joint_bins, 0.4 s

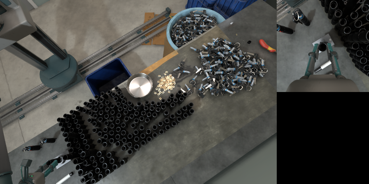R joints 1 90 295 295 13 -114 -149, 1009 34 849, -40 21 -89, 48 88 -1, 24. Torso joints 555. Base. Camera 1169 521 1541, -32 7 -94, 52 85 -12

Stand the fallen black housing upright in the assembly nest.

128 125 128 128 129 130 129 0 128 128 128 128
